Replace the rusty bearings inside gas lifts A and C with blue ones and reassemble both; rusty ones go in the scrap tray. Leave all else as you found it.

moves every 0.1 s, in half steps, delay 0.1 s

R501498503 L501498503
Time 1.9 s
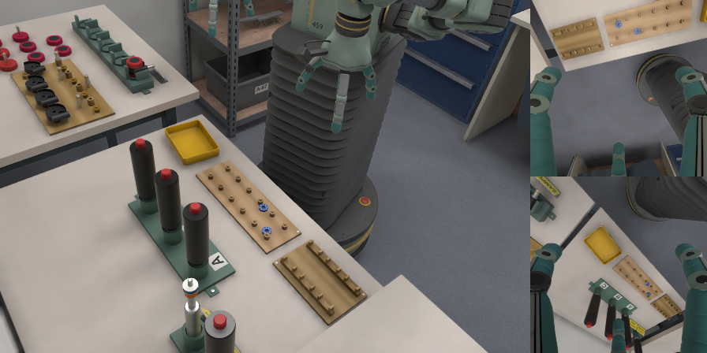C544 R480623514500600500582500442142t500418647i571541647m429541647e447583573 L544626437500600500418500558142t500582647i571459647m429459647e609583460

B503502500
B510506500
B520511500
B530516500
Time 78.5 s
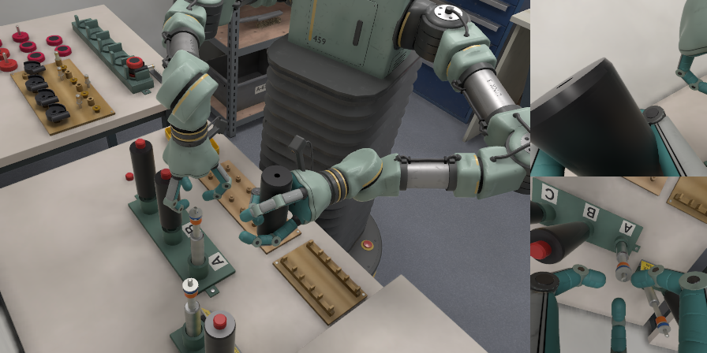C544 R476656397499600500551500414034t500475633i522512633m478513633e473598467 L500637368412500452452500588030t500486623i519486647m472486647e622621395

R429484597 L402494554500510500500
R427494601 L405494553500510500500
R427496601 L408494552500512500500
R430496600 L410494551500512500500
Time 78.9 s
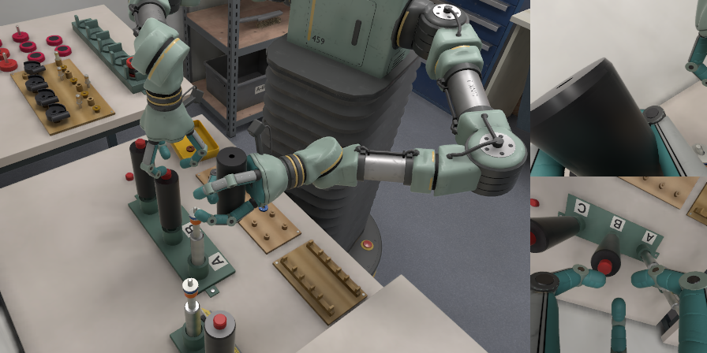C544 R463653414500600499551500414034t500475633i522512633m478513633e453594482 L481636378409499458458500591030t500486623i519486647m472486647e605622394

R428498599 L422494545500510500500
R428498599 L437494537501506498500
R428498599 L460496524501504498500
R428498599 L483496514
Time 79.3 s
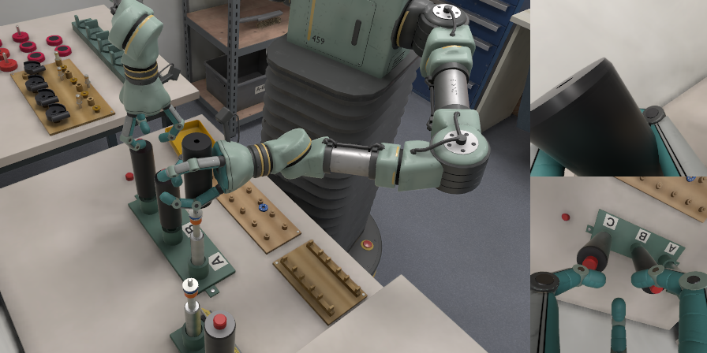C544 R450653433500600500550500414034t500475633i522512633m478513633e438593500 L467636386407499464464500593030t500487624i519486647m472486647e591623395

R428498599
R429498597
R431508596
R434524591
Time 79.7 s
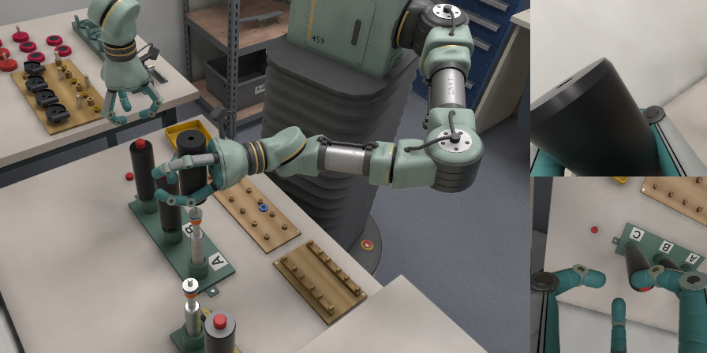C544 R436654451500600499551500414034t500475633i522512633m478513633e429593520 L465636387407499464464500593030t500486623i519486647m472486647e589623395

R444552578
R459580556
R477604536
R491614515
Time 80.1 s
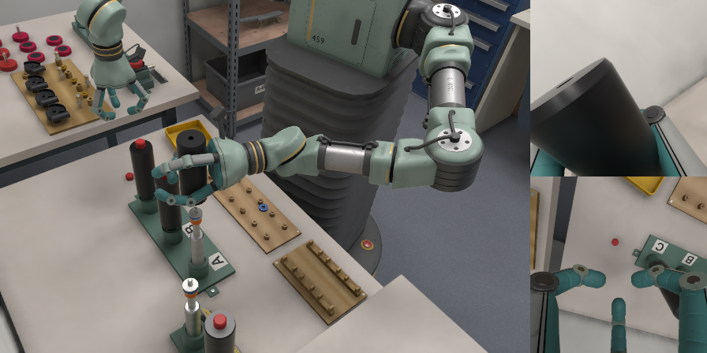C544 R426665465500600500551500414034t500475633i522512633m478513633e425599535 L465636387407499464464500593031t500485622i519486647m472486647e589623395

R499616506
R504616502
R504616502
R504616502
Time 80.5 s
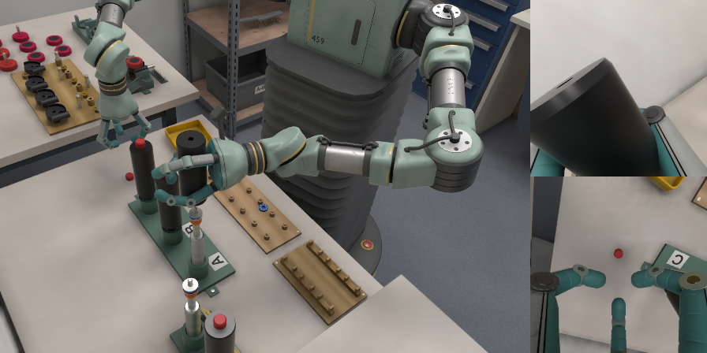C544 R425688466500600500551500414034t500475633i522512633m478513633e425611535 L465636387407499464464500593029t500487624i519486647m472486647e589623395

R502602501
R504580500
R503550499
hold
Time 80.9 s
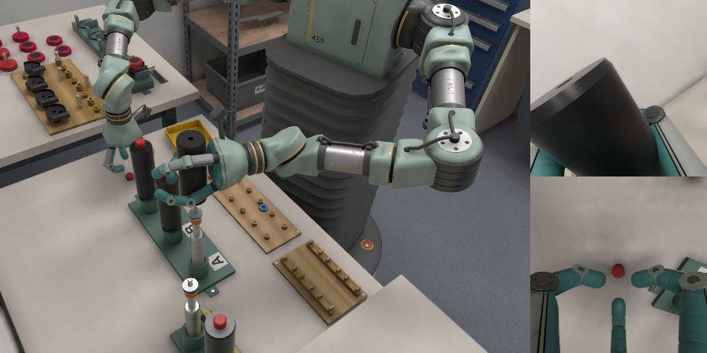C544 R425706466500600500551500414034t500475633i522512633m478513633e426622533 L465636387407499464464500593030t500486623i519486647m472486647e589623395

R502502501
R504496502
hold
hold
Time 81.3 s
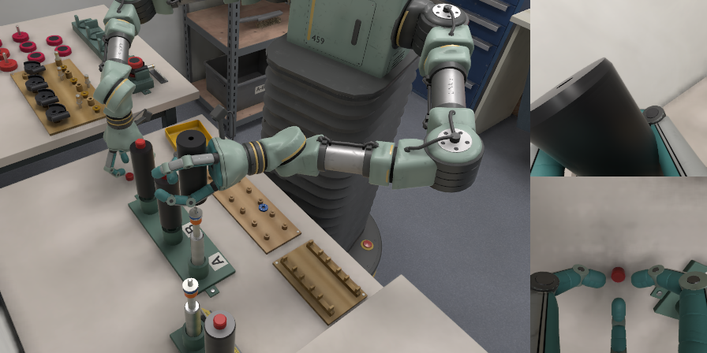C544 R425708466500600500551500414034t500475633i522512633m478513633e426624532 L465636387407499464464500593031t500485623i519486647m472486647e589622395

hold
hold
R503496497 L504496500
R503496495
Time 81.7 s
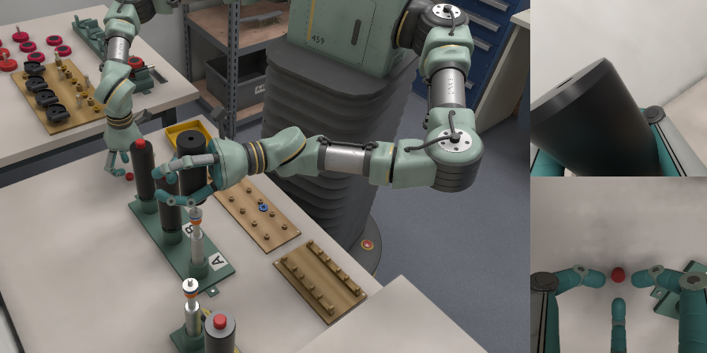C544 R425708466500600500551500414034t500475633i522512633m478513633e426624533 L465636387407499464464500593029t500487624i519486647m472486647e589623395

L504498500
R503496499
L504496502
hold
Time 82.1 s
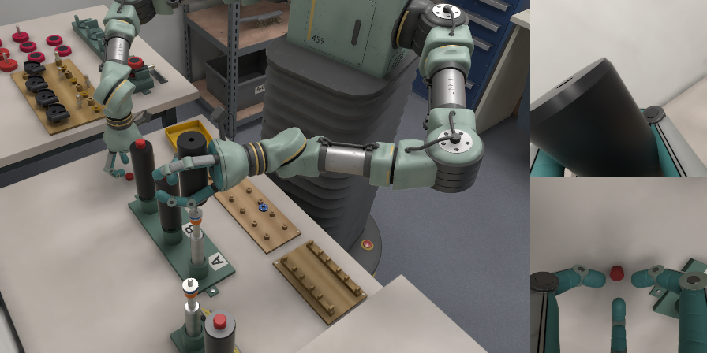C544 R425708465500600500551500414034t500475633i522512633m478513633e426624532 L466636387407499464464500593030t500486623i519486647m472486647e589623395

hold
R502514501 L504512502
R502532501e506514483 L504530502
R502540501e508520484 L504544502
R500532500 L502544501
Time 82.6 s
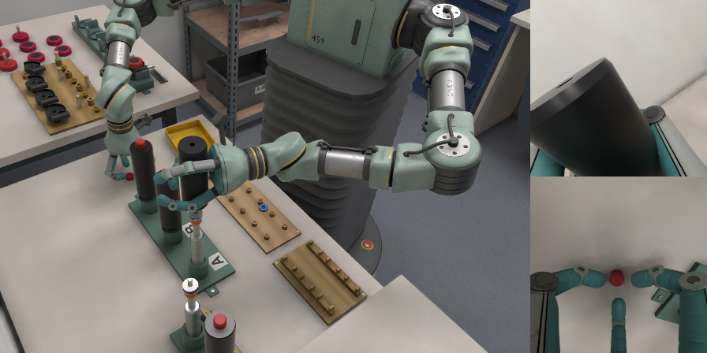C544 R425712465500600500551500414034t500475633i522512633m478513633e427626531 L466640387407499464464500593031t500485623i519486647m472486647e589625395

R501518503 L503546499
L504550502
R504500502 L504560502
L504572502
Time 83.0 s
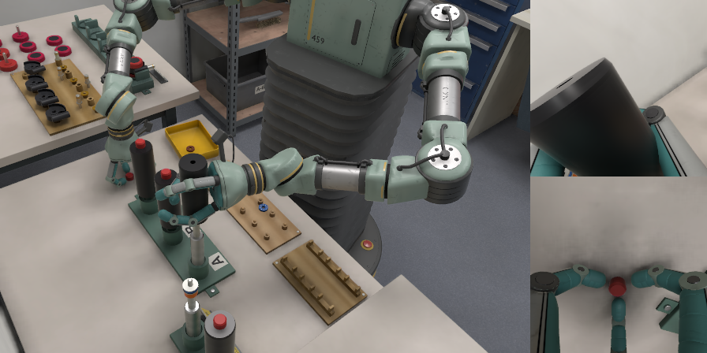C544 R425716465500600500551500414034t500475633i522512633m478513633e427628530 L466650387407499464464500593029t500487624i519486647m472486647e589632397

L504586502
R502496501 L504592502
L504584502e486556525
L502570501e485544522
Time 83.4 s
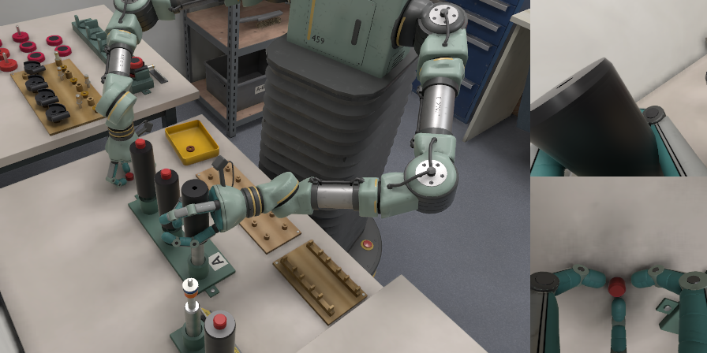C544 R425716465500600500551500414034t500475633i522512633m478513633e428628530 L466667387407499464464500593030t500486623i519486647m472486647e588644401

L501552503e487532518
L504542502e489526515
L504532502e490520513
L504528502e490518511
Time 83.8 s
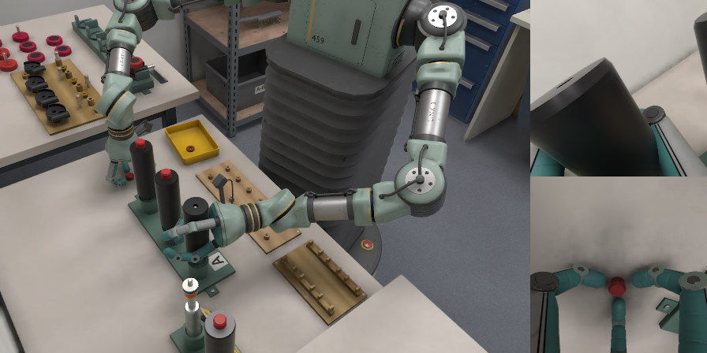C544 R425716465500600500551500414034t500475633i522512633m478513633e427628530 L466678387407499464464500593030t500485623i519486647m472486647e587651405

L502514501e490510507
Le492504503
L504502502
hold
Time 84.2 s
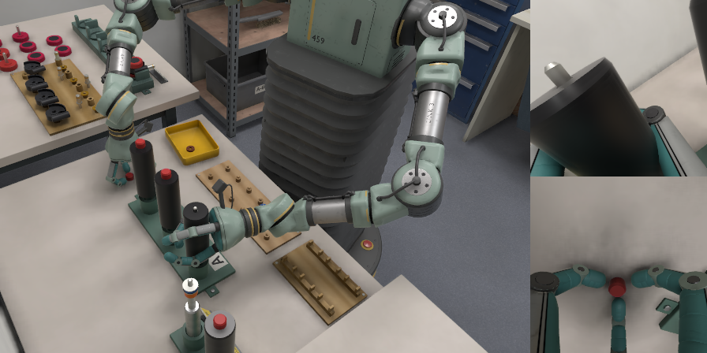C544 R425716465500600500551500414034t500475633i522512633m478513633e427628530 L466680387407499464464500593030t500487624i519486647m472486647e586653406

hold
Rt500505500i496498500m504498500 L504502502499500502500t500489491i501502500m498506500
Rt500506500m505497500 Lt500496497i500501500m499502500
Ri495498500 Lt500501500i501500500m499500500
Rt500504500i495497500m505497500 Lt500502500i502503500m497500500
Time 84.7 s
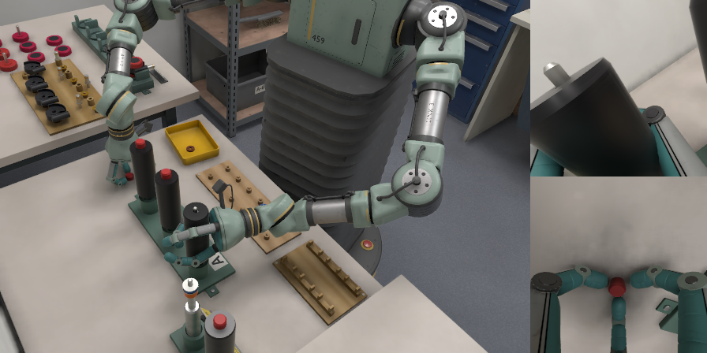C544 R425716465500600500551500414028t500478633i519511633m481511633e428628530 L466680387407499464464500593031t500487624i519482647m472485647e586653406

Ri496497500m505497500 Lt500502499i503502500m496500500
Rt500503500i496497500m505497500 Lt500502499i504501500m495499500
Rt500499500i495497500m501500500 Lt500521511i511498499m488495499
Ri498499500 Lt500547519i520494499m480489499
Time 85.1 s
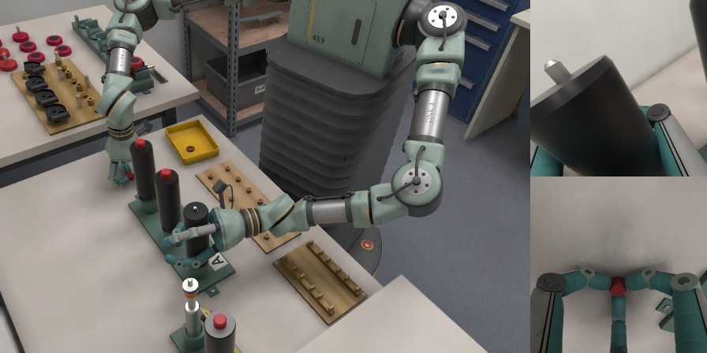C544 R425716465500600500551500414019t500482633i515508633m486508633e428628530 L466681387407499464464500593032t500492625i522483647m470483647e586653406

Rt500507495i491495493m510494492 Lt500557517i529489497m472484497
Rt500513492i485492487m518489486 Lt500549509i535484496m474484498
Rt500514491i484491486m518489485 Lt500526503i521489499m485490500
Rt500512493m517490487 Lt500509501i505496501m496497501
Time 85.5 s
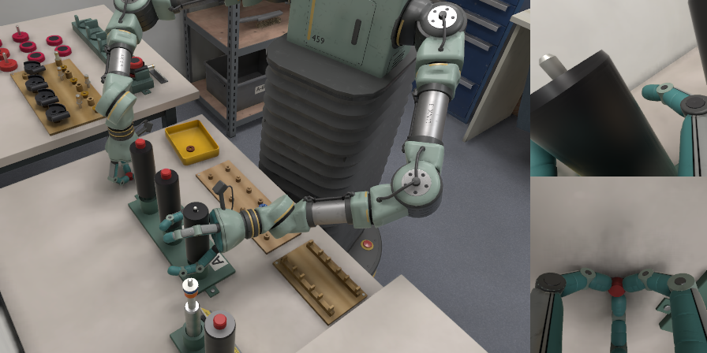C544 R425716465500600500551500414015t500483632i512507632m487508632e428628530 L466681387407499464464500593096t500547645i549473645m444468646e586654406

R502494501 L502496501t500502501i494502502m504502501
R502484501 Li491504502m506504501
R502470501t500512492m516489487 Lm507504500
R502444501 Li496502500m506504500
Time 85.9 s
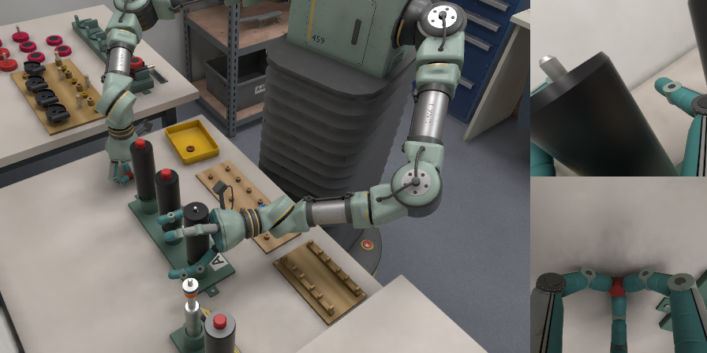C544 R425715465500600500551500414015t500483632i512507632m487508632e427628530 L466681387407499464464500593108t500557647i553470646m441466647e586654406

R502420501 Lm506504500
R502394501 Lm505503500
R504380502
R504372502
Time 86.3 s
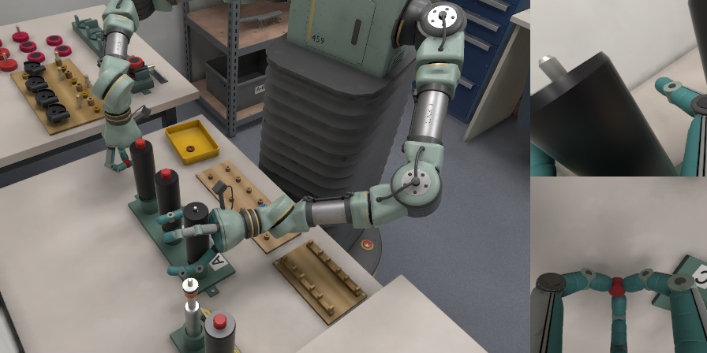C544 R425702465500600500551500414015t500483632i512507632m487508632e426621533 L466681387407499464464500593100t500558647i549472647m448471647e586654406

R504372502t500514491i482490485m518488485
R503372499t500516489i480489483m520486482 Lm501500500
R503372499t500517488i479488481m522485480
R510372492t500514491i482490485m518487485
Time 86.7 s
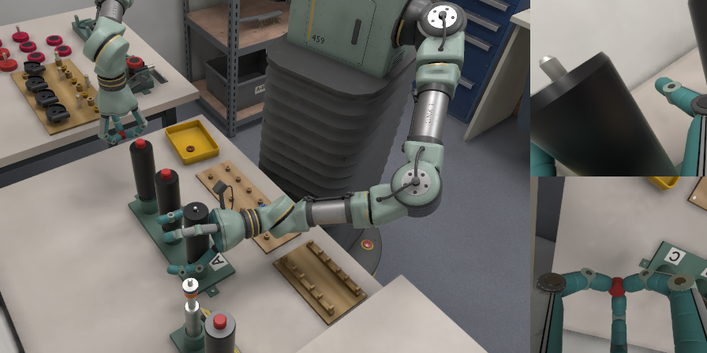C544 R425679465500600500550500414015t500483632i512507632m487508632e425608535 L466681387407499464464500593099t500558647i549472647m450471647e586654406

R521378479t500512492i485491487m516489487e511432472
R540400452t500513491i484491486m517488485e518442442
R556426431t500512492i485492488m516488487e524456419
R571458414e530476402
